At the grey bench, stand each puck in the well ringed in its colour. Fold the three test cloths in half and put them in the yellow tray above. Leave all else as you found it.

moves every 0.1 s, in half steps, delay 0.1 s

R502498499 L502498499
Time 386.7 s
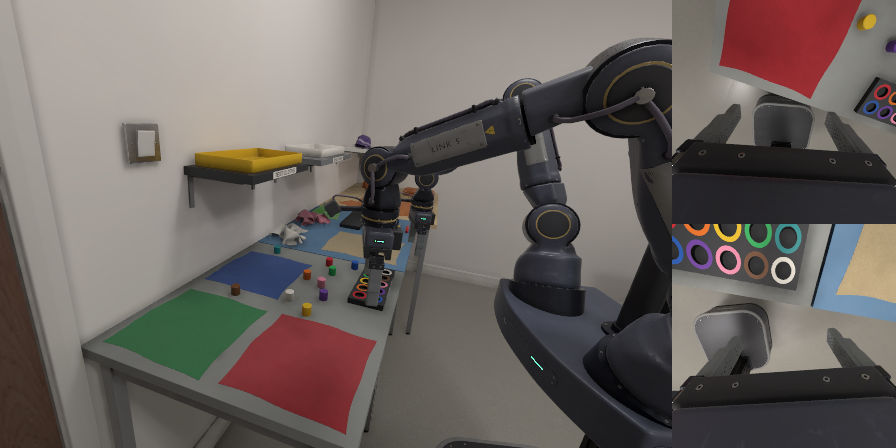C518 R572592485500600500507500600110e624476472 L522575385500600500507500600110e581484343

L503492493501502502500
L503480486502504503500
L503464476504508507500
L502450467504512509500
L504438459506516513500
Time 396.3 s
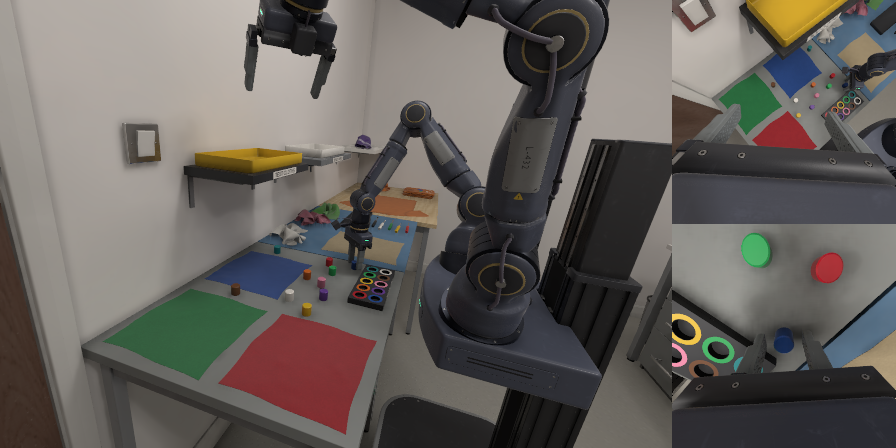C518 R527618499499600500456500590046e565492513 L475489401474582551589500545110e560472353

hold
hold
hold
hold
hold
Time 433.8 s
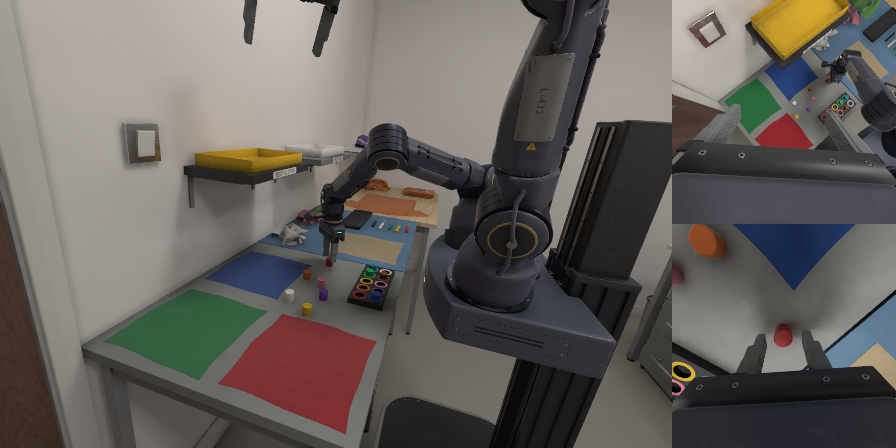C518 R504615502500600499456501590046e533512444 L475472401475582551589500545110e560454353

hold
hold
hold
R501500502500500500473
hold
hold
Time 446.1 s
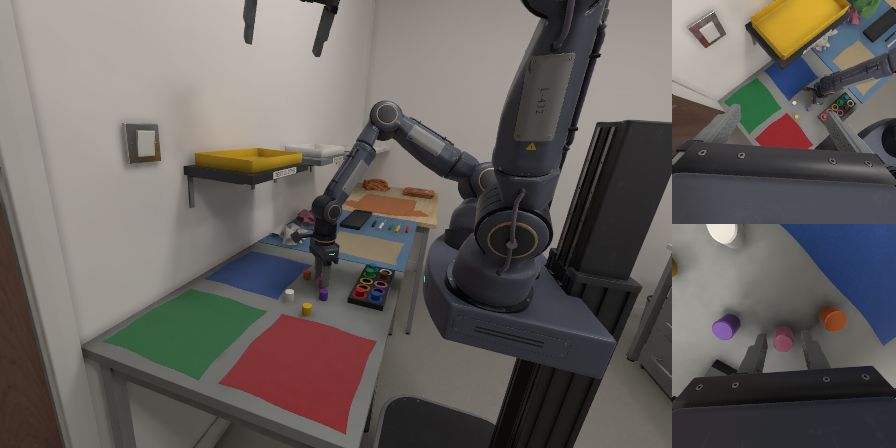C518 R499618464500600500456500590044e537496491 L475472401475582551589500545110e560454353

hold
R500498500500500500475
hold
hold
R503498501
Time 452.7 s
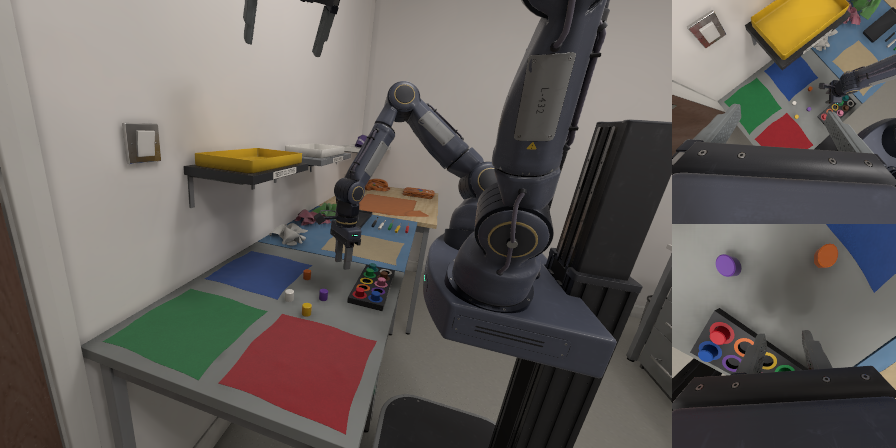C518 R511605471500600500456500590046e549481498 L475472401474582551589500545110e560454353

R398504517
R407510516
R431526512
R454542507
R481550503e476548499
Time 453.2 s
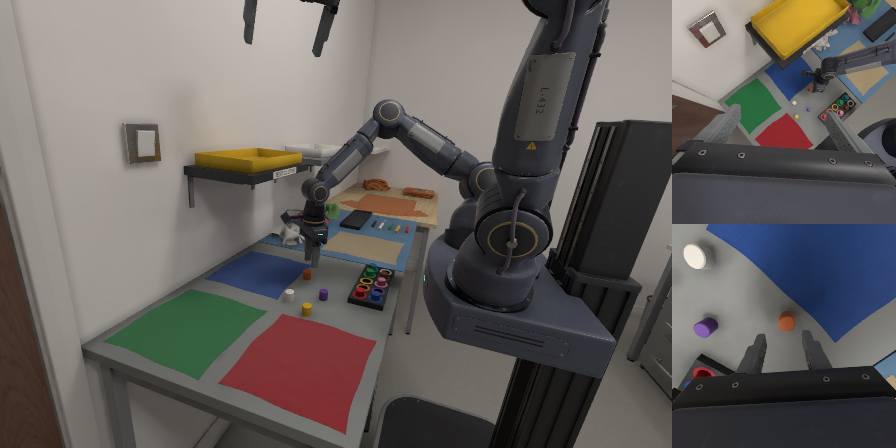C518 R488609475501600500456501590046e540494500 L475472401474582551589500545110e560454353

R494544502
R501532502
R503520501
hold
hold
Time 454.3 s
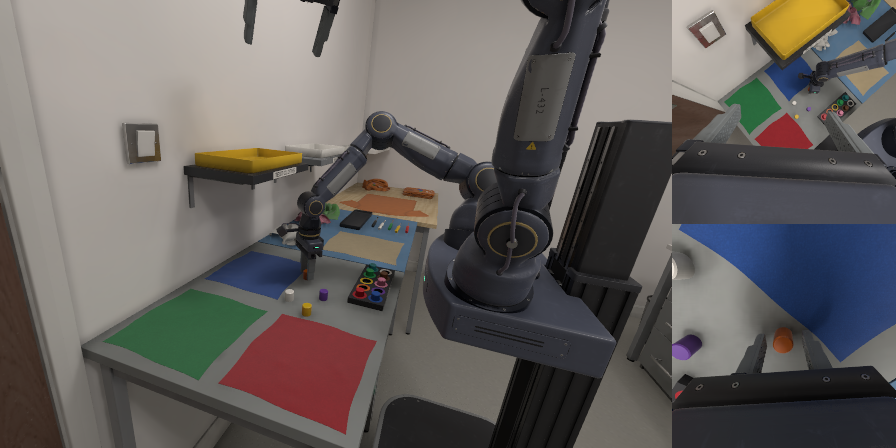C518 R487618475500600500456500590040e536503499 L475472401475582551589500545110e560454353

hold
hold
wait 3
R503484501
R503470501
R503454501501498502500
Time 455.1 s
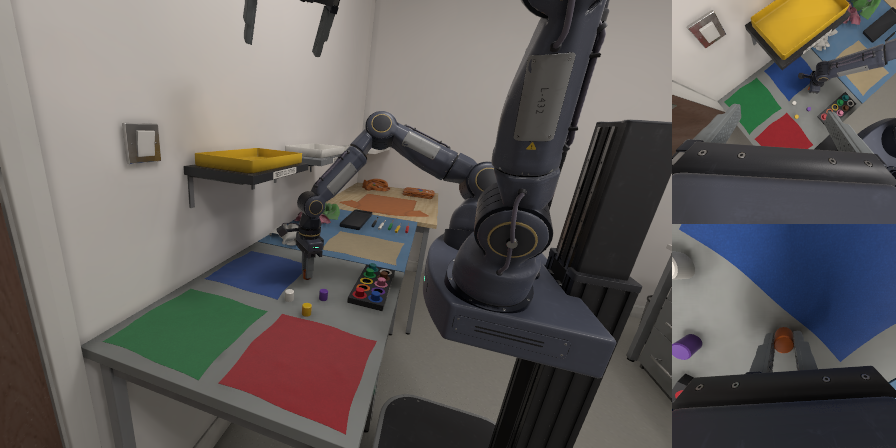C518 R487617475500600500456500590024e536502500 L475472401475582551589500545110e560454353

R509446499
R533448488
R558458479
R578474473
R587490471
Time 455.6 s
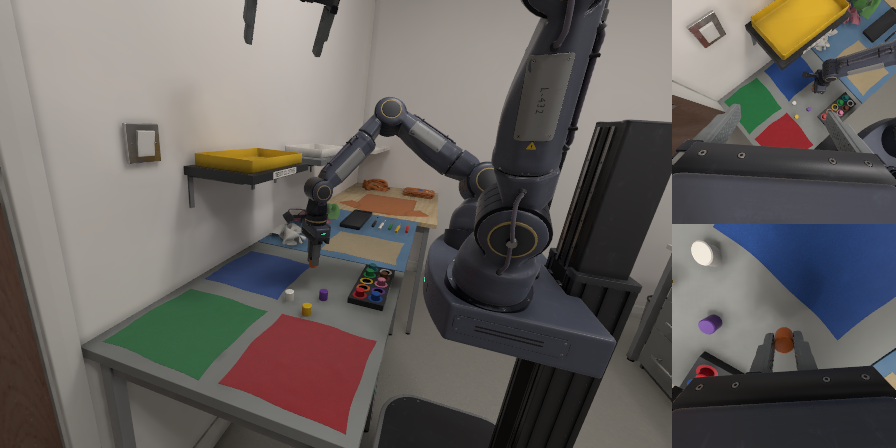C518 R493605473499600500455499589024e542491499 L475472401475582551589500545110e560454353

R589498468
R587500469
R591500466e517468479
R590500469
R582504472
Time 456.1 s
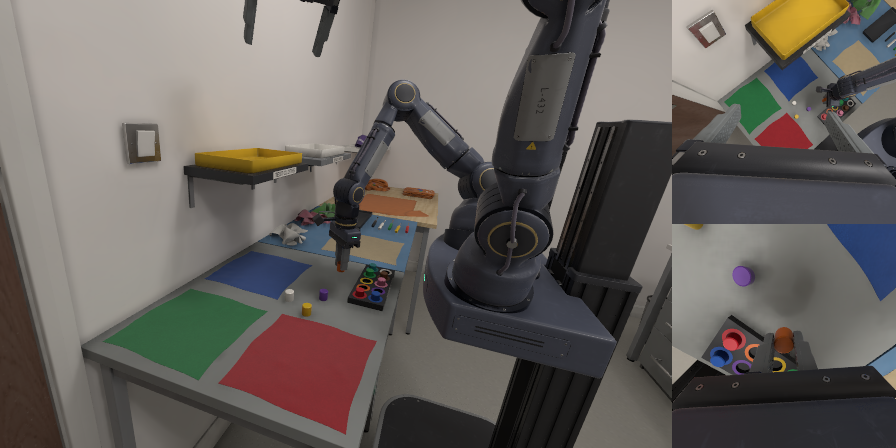C518 R513604466499600500455499590024e548480494 L475472401475582551589500545110e560454353

R570512475
R548524482
R528532491
R514530496
R506520498
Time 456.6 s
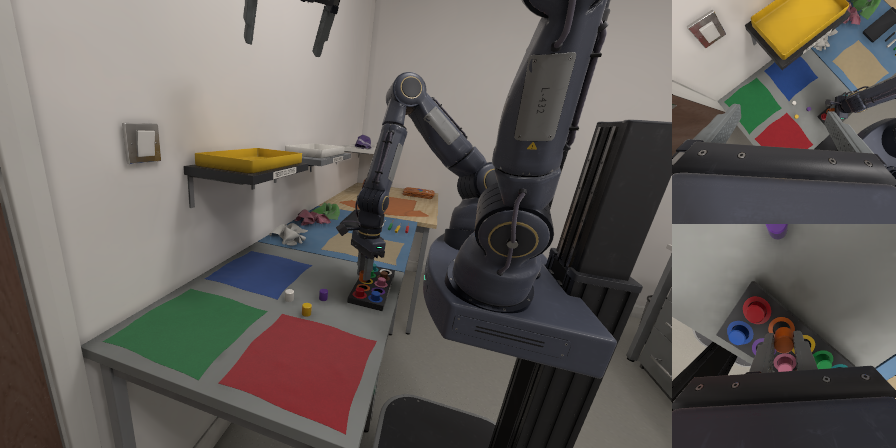C518 R530609459500600500455499590024e547478484 L475472401475582551589500545110e560454353

R501510502
hold
hold
hold
R503502498
R502506496
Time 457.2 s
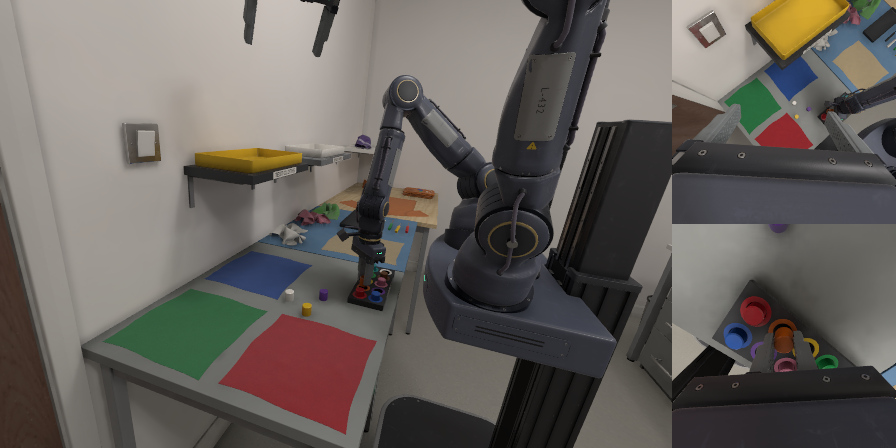C518 R531612459500600500455499590024e545479481 L475472401475582551589500545110e560454353

R503510498499502498500
R502512499
R503512501
R500510500
R500506500
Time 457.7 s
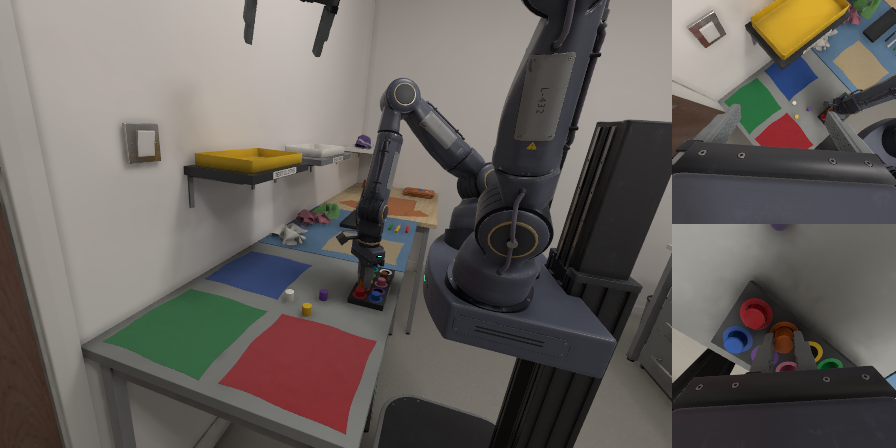C518 R531615459500600500456500590024e543482480 L475472401475582551589500545110e560454353

R501504502
R503502501
hold
hold
hold
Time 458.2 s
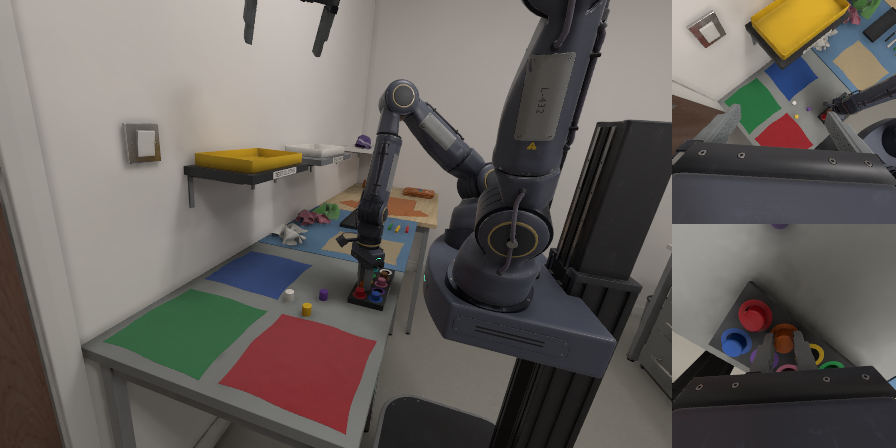C518 R531616458500600500456500590024e543483479 L475472401475582551589500545110e560454353

R501498502498500501513
hold
hold
hold
hold
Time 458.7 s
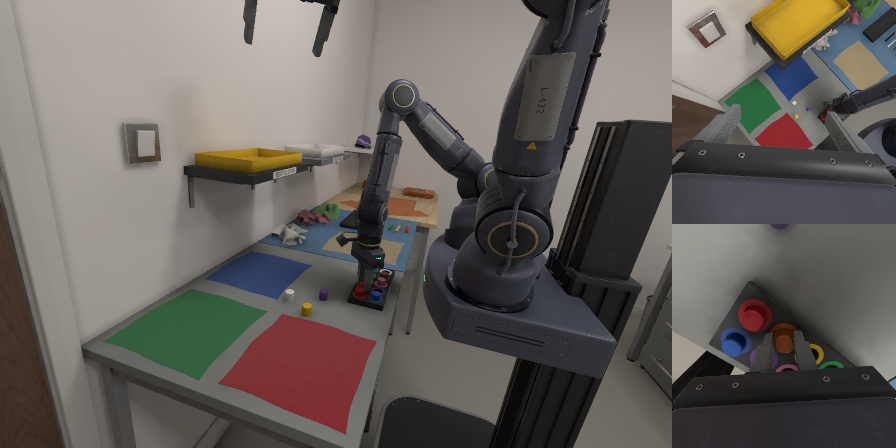C518 R531616459500600499456501590032e543482480 L475472401475582551589500545110e560454353

hold
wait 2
R503486501
R502470499
R495454496502500499500
R484450494
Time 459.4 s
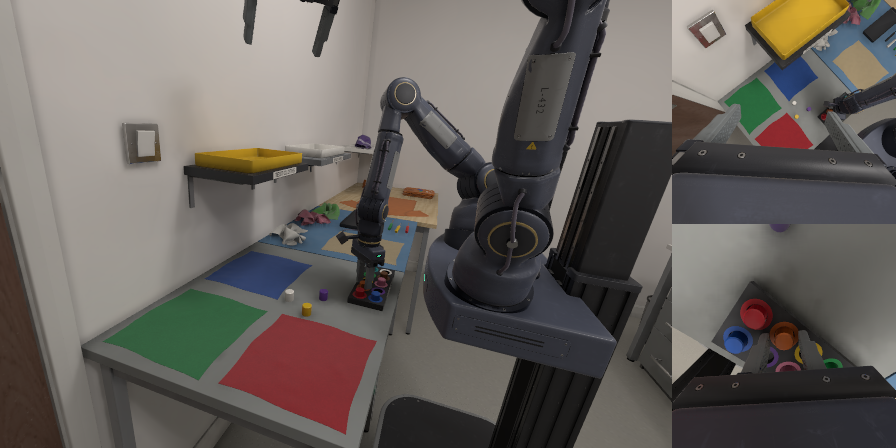C518 R530613459500600499456501590037e545480481 L475472401475582551589500545110e560454353

R458462487
R434476479500500500505
R415490473
R405496469501498502509
R402500469
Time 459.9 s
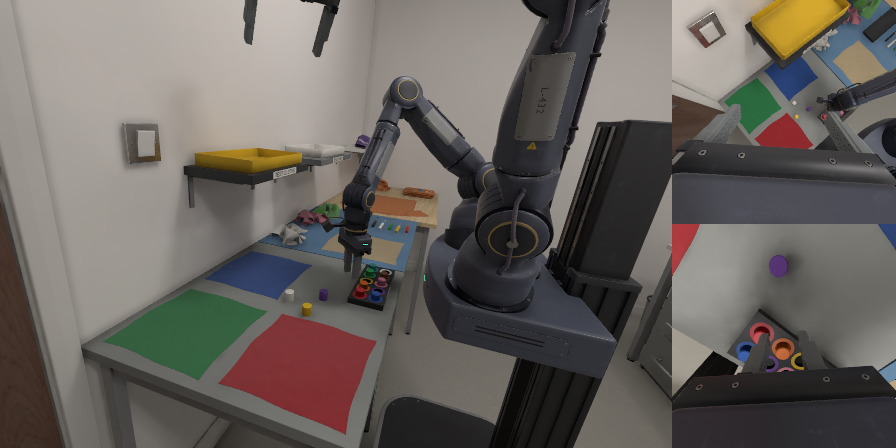C518 R517605454501600500456500590037e546481487 L475472401474582551589500545110e560454353

R402500469
R404500470
R404500470
R407504473
R416512474
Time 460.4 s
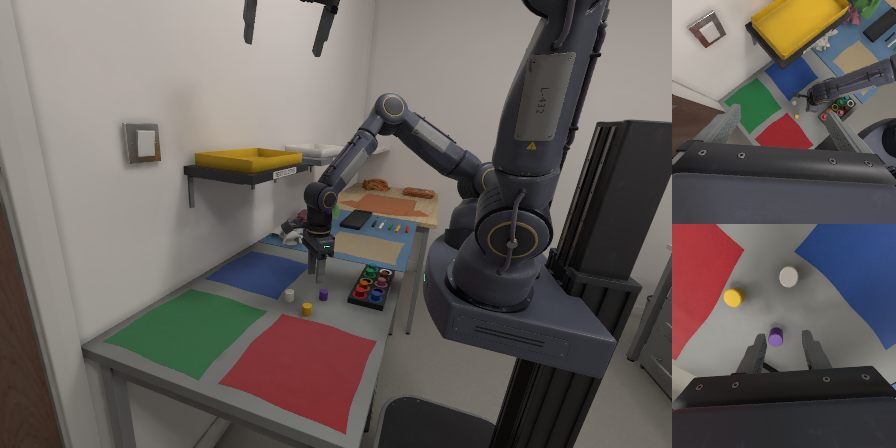C518 R492605446500600501455500590046e536493482 L475472401474582551589500545110e560454353

R437530481
R462544489
R485548496
R496542501
R501530502
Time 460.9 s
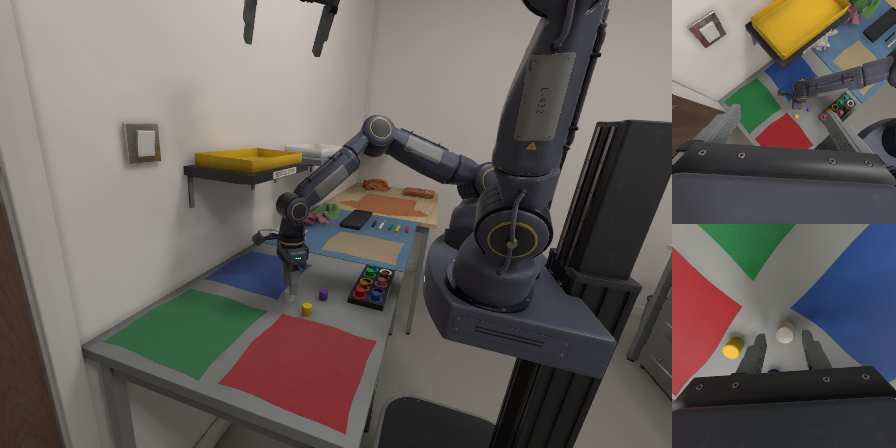C518 R477613442500600501455500590046e530507476 L475472401475582551589500545110e560454353

R501518502
R503508501
hold
hold
R503498501500500500473
hold
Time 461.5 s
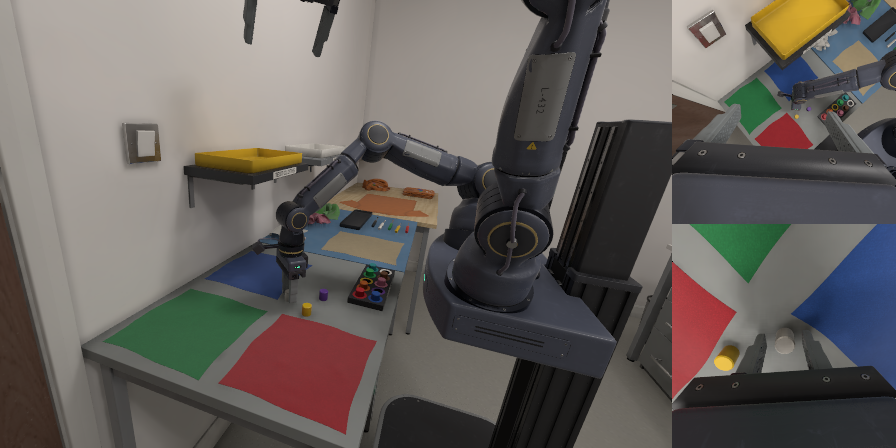C518 R477618442500600501455499590046e529511475 L475472401475582551589500545110e560454353

hold
hold
hold
hold
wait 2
R501484502e502496511
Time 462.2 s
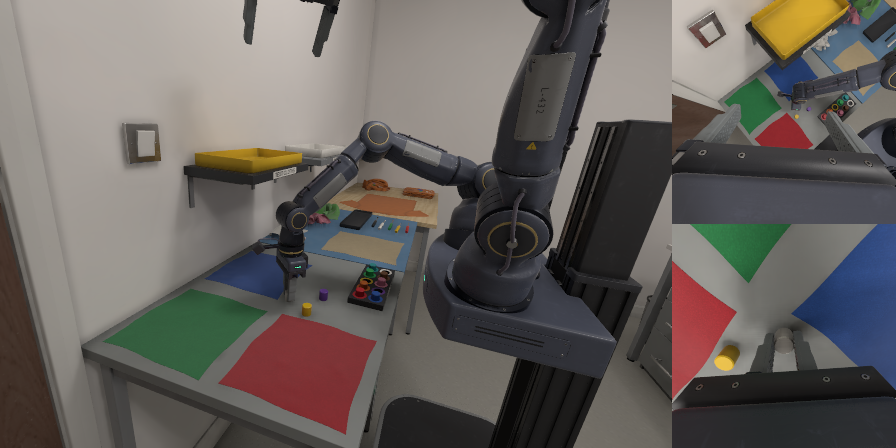C518 R477618442500600501455500590023e529511475 L475472401475582551589500545110e560454353

R502466503
R505448504498500501500
R513440506
R539448522
R568464541
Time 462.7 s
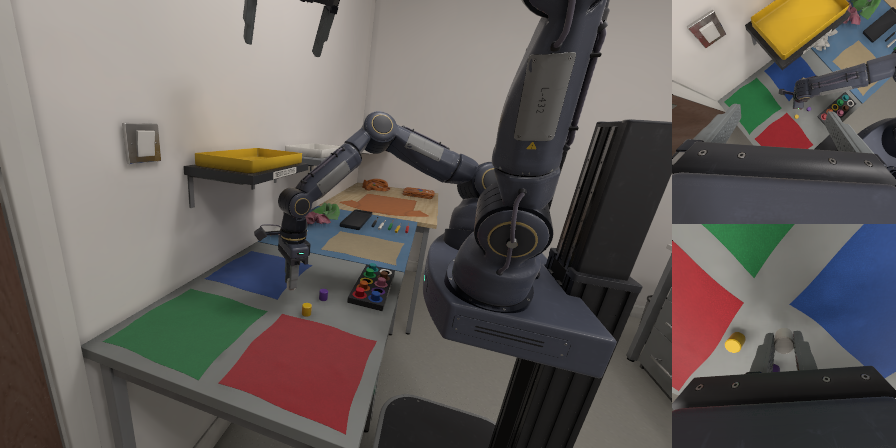C518 R479608443499600500455500590023e531504479 L475472401475582551589500545110e560454353

R586482554
R592492556
R594498558
R590500556
R592500556
